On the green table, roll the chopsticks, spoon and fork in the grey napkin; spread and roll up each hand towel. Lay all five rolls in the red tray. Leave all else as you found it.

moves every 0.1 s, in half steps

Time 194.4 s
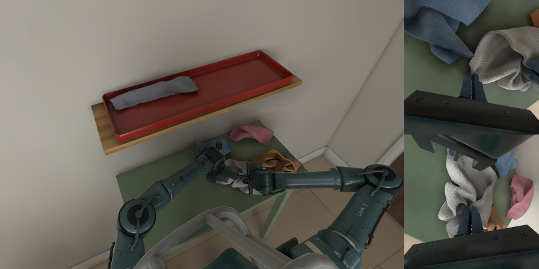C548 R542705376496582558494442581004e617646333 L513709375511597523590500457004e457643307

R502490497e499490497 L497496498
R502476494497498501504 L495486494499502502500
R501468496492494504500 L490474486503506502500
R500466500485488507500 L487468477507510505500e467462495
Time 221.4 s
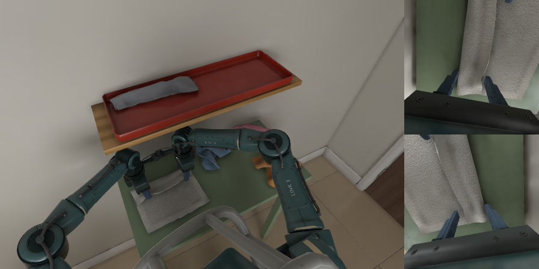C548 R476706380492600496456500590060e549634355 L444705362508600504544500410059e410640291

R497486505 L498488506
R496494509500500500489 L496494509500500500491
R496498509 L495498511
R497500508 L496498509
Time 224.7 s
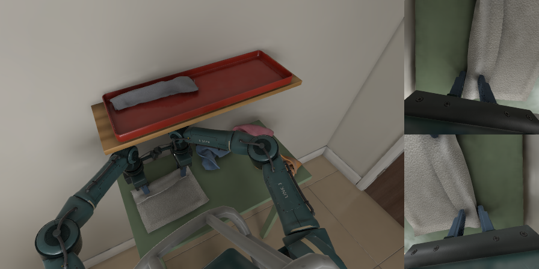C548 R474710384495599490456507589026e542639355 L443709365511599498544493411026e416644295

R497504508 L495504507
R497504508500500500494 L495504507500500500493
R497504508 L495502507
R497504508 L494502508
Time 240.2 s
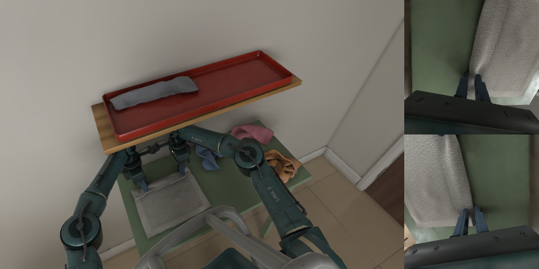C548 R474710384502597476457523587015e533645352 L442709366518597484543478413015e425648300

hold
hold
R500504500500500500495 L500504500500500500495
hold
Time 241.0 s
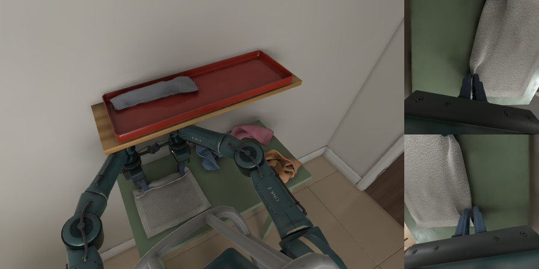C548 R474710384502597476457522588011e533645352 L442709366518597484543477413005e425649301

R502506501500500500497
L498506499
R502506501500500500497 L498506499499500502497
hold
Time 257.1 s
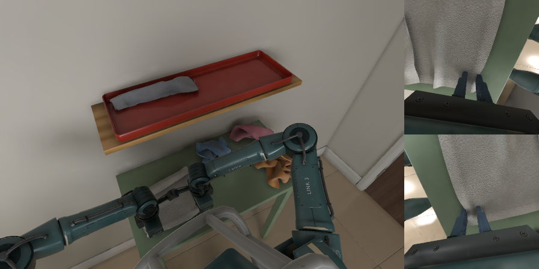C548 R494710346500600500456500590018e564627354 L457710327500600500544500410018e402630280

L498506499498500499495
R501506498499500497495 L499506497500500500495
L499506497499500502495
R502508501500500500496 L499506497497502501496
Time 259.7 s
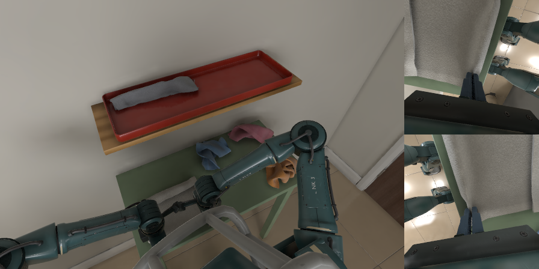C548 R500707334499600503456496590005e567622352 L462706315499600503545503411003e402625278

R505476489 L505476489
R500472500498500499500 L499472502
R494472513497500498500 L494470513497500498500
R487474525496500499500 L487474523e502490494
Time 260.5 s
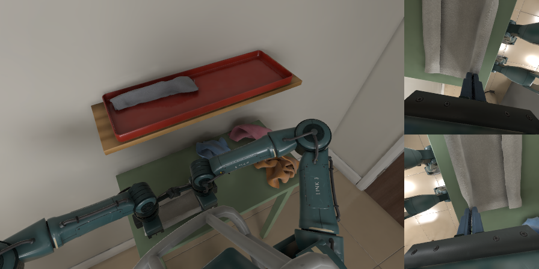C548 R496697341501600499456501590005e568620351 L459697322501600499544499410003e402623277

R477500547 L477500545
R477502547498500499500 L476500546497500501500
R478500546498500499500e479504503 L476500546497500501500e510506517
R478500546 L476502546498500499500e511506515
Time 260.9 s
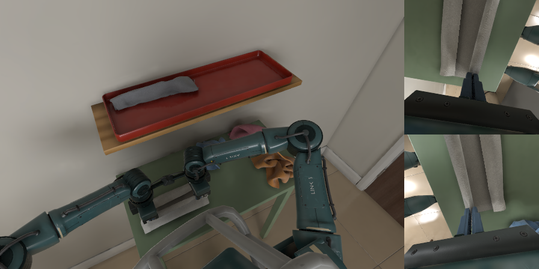C548 R491697351501600498456503590005e564622353 L454696332501600498544497410003e403625279

R478500546498500499500 L477502545498500499500
R478502546 L478502543
R478504546498500499500 L478502543498500499500
R479504544497502498500 L478504543496500499500
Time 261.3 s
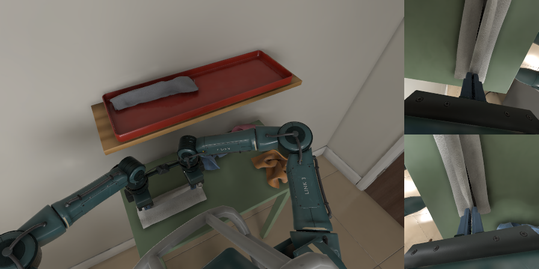C548 R486697361502600496456504589005e558625354 L449697342503600496544496410003e405628283

R481504542 L476506542
R481506542498500499500 L476506542498500499500
R481504542498500499500 L477504540498500499500e520510521
R479504544497500498500 L479506541496500499500
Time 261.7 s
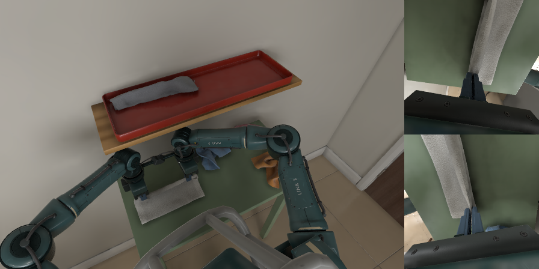C548 R482698369503600494456507590005e552629354 L445698350504600494544493410003e409631288

R482504541497500498500 L478504539
R490504525 L486504524
hold
R502500501
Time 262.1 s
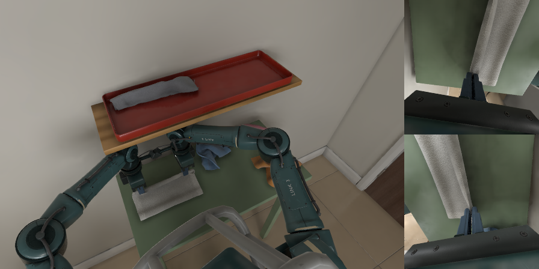C548 R479699376504600492456509589005e547631354 L442699357504600492544491410003e413634291

hold
hold
R502500501
R498500511503500499500 L494500508502500501500
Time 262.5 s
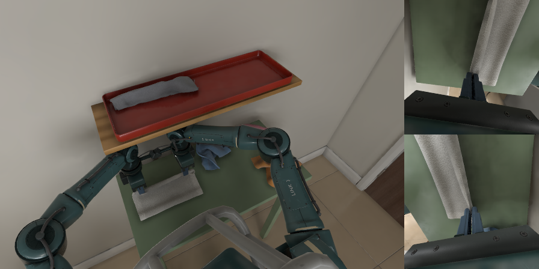C548 R479699376504600492456509589005e547631354 L442698357504600493544492410003e413634291

R490502525506500502500 L487502523505500503500
R485504533508500503500 L481502531507500505500
R484502538509500504500 L482502534507500505500
R485502536509500504500 L483504532508500506500
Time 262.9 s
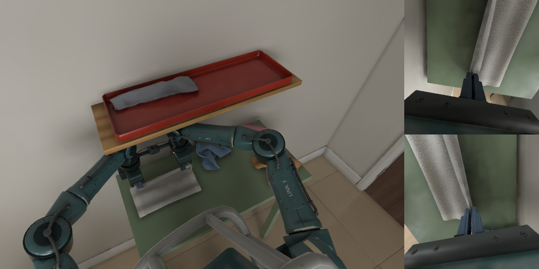C548 R476699383501600498456502590005e544632354 L438699363502600497544497410003e415635293

R486504531508500503500 L484504528508500506500
R488504528508500503500 L486504524507500505500
R488504528508500503500 L486504524507500505500
R488504528508500503500 L486506524508500503500e510498507
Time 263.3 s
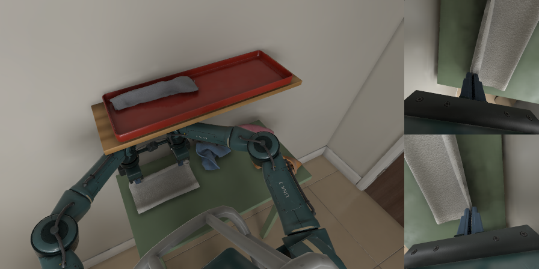C548 R473700389499600503456497590005e541634354 L436700369499600503544503410003e417636295

R488506528508500503500 L486506524509500504500e508496506
R493504522508502503500 L488504518507500505500e507500505
L493502510e503504502
hold
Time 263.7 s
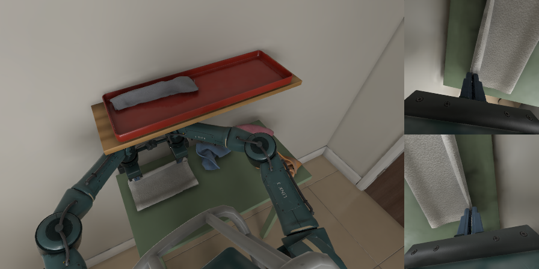C548 R471701392497600506456493590005e539635353 L434700372498600506544507410003e418636296

hold
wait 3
R506492492511500505500 L501492491512498508500
R510482482524500511500 L506482480523498513500
R515474474529500515500e562446499 L512474472527500514500
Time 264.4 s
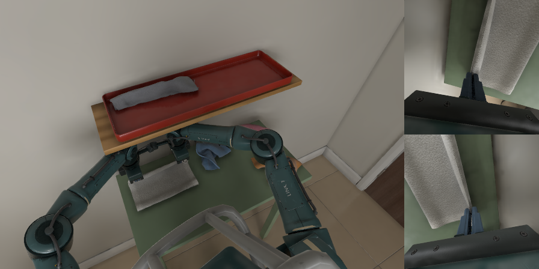C548 R472699390493599515456484589004e545631354 L435699370493599514544516412003e414633292

R516472470527500514500 L513472470527500514500
R520468463522500510500 L518468464522500510500
R522460457518500510500 L519460458519500508500e481448460
R524458451516500509500 L523460453518500510500
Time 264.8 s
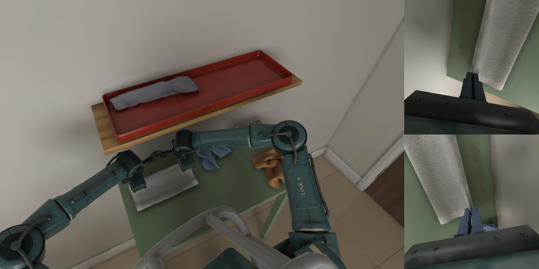C548 R476692383485594531458465584004e556621352 L439692363485594531542534416003e408623283

R526462448517500507500 L525462449516500509500
R527470446 L527470446
R528478444503502502500 L528476444503500502500
R528488442 L530488443
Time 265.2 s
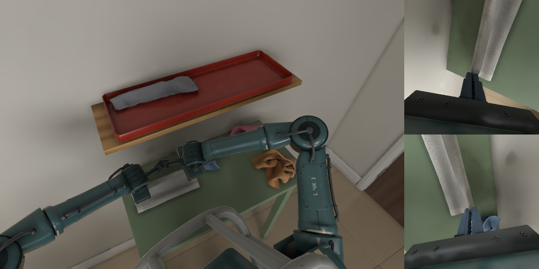C548 R481686371481590538460457581004e564614349 L444685351482590538540543419003e406616276

R528500442498500499500 L528500442498500499500e497482483
R527514443493500495500 L527514443492500497500e498488489
R528528444487500494500 L528528444487500494500e497500498
R528538444486500493500 L528538444486500493500e496510502
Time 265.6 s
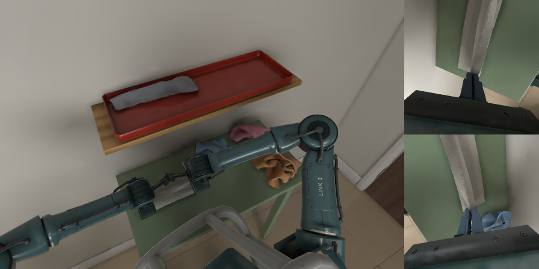C548 R487688359483593534459462583004e568612348 L450688339484593534541538417003e405613274

R527544446486500493500 L527544446486500493500e497514505
R525546449486500493500e497510505 L525548449486500493500e499516509
R524546454487500494500e494510505 L524546454487500494500
R521544459489500495500e493512507 L521544459489500495500
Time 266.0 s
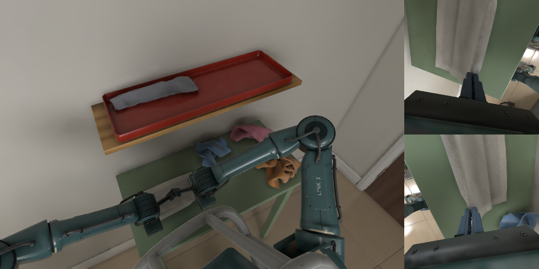C548 R492697349488596526458471586004e567614349 L455696329488596526542529414003e404616275

R518542464489500495500 L519542462489500495500
R514536469 L514536469
R513530475497500498500 L513530475497500498500
R510526478497500498500 L512526479497500498500
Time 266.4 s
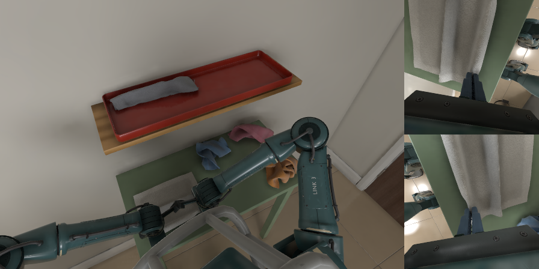C548 R496706341490597520457478587004e565617350 L459705321491597520543522413003e404620278

R510522482 L509522484
R505514489 L504514491
R502504497
hold
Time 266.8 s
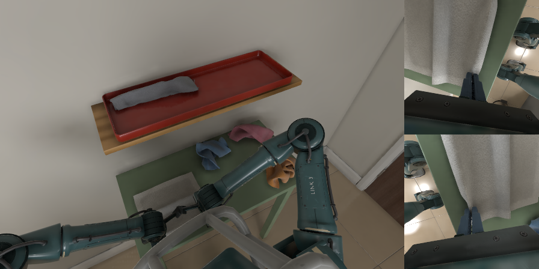C548 R497709338491598519457479588004e564619351 L460709319491598519543521412003e404621279

hold
hold
R500500500500500500520 L500500500499500502521
hold
L500498500
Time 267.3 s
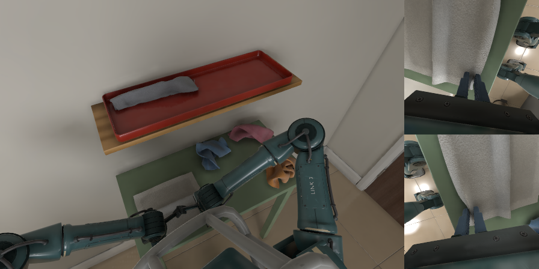C548 R497709339491598519457479588016e565619351 L460709319491598519543521412017e405621279

hold
hold
L501500498
R500496500498500499507 L501496498498500499507
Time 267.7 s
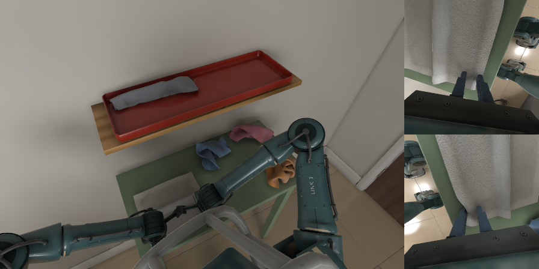C548 R497709339491598519457479588024e565619351 L460708319491598519543521412024e405621279

R500478500496500499500 L500480500497500498500
R497462505494500498500 L495462507495500497500
R490464522492500497500 L490464522493500495500
R480474540492500494500 L480474540491500496500
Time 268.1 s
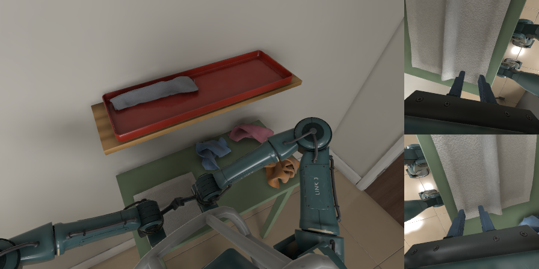C548 R496702342493599514457484589031e567617350 L459702322493599514544516411031e403620277

R477480547492500494500 L476480549491500496500
R476482549491500496500 L473482550491500496500e501504506
R472488558491500496500 L470488557493500495500e505510511
R467496569493500495500 L466496567492500497500e508518520
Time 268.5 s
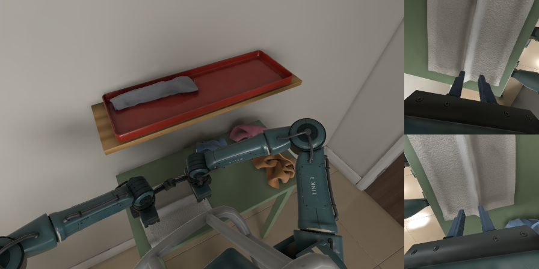C548 R490699354497600507456492590031e565619351 L453698334496600508544509411031e403621278

R465500573493500495500 L463502572491500496500e514522526
R465500573492500497500 L463502572492500497500
R466504571494500498500 L464506570495500497500
R465508568497500498500 L465508568497500498500
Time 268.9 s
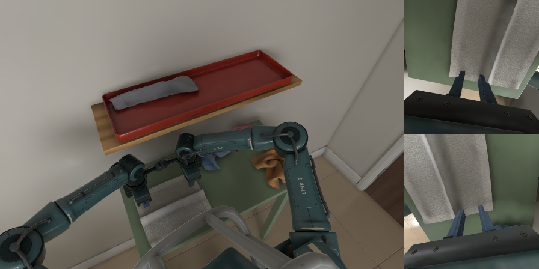C548 R483699367499600502456497590031e556625353 L446699347499600502544502410031e407627284

R466510567497500498500 L466510567497500498500
R470508565497500498500 L469508563
R482506541 L478506539499500502500
hold
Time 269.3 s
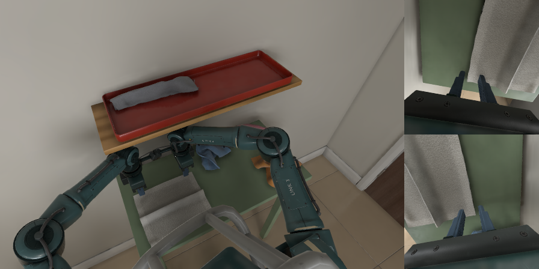C548 R477701379500600500456501590031e547630354 L440701360500600500544500410031e412633291

hold
L500498500
hold
hold
R505524489e502500501 L504524491e497502498
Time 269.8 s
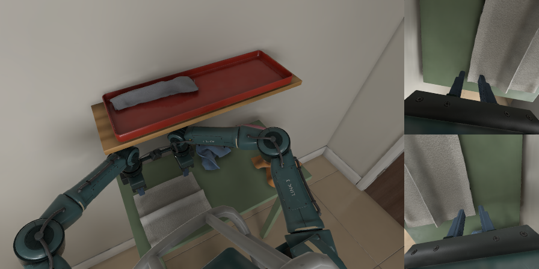C548 R477701379500600500456500590031e547630354 L440700360500600500544500410031e412633291

R509546480498500499500 L509548484e494510498
R509542484 L507544486
R503526495 L503526495
R500518500 L501516498
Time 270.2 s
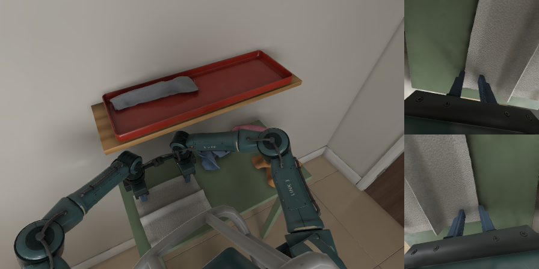C548 R479708376501600499456501590031e548632355 L441708357500600500544500410031e411635290

R500516500 L500514500
L500508500
R500506500
L500506500498500499500
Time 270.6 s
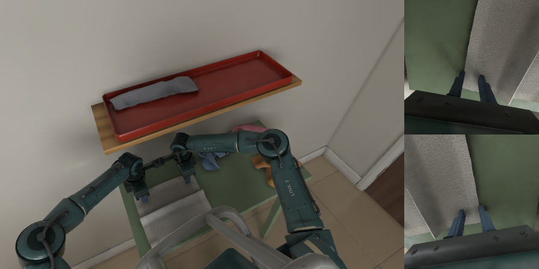C548 R479710376501600500456500590031e548633355 L441710357500600500544500410031e411636291

hold
hold
R500506500500500500495 L500506500500500500495
hold
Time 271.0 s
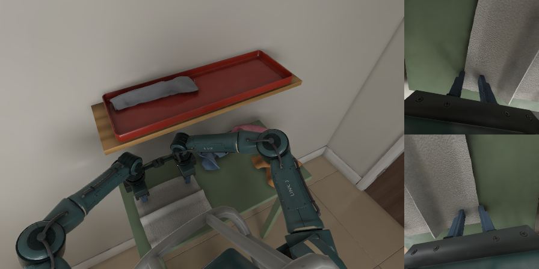C548 R479710376500600500456500590029e548633355 L441710357500600500544500410031e411636291

R500506500500500500495 L500506500500500500495
R500506500500500500495 L499506502500500500495
R500506500500500500495
R502506501498500499495 L500506500500500500495
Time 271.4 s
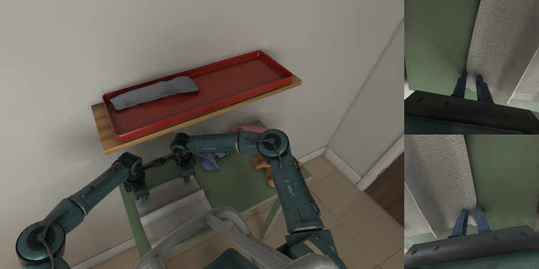C548 R479710376500600500456500590020e548633355 L441710357500600500544500410022e411636291

R502506501498500499495
R502506501500500500495 L498506499500500500495
R500506500500500500495
R500506500500500500496 L497506501499500502496
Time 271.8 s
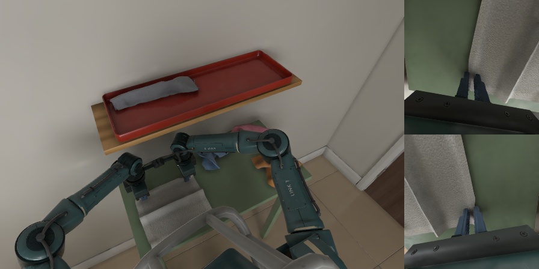C548 R479710376500600500456500590011e548633355 L442710357501600501544500410013e411636290

R502506501500500500497
R502506501498500499497 L499506502500500500497
hold
R502506501501500498497 L498508499498500499497
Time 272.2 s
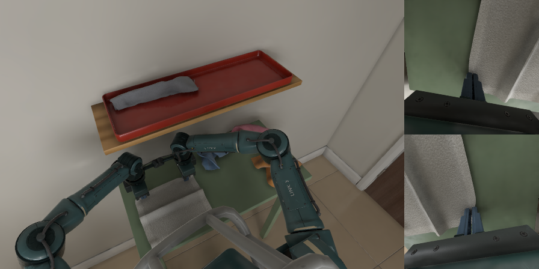C548 R479710376500600499456501590005e548633355 L441709357500600501544500410001e411636291

hold
hold
L498508499499500502500
hold
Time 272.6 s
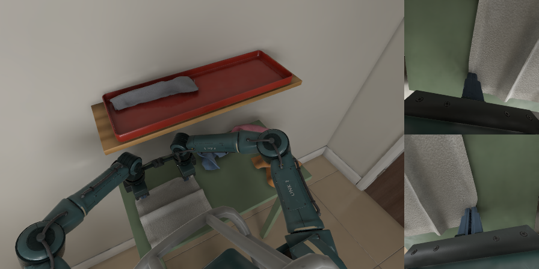C548 R479710376500600500456500590003e548633355 L441709357501600500544500410000e411636291

R502506501498500499504
hold
hold
hold
hold
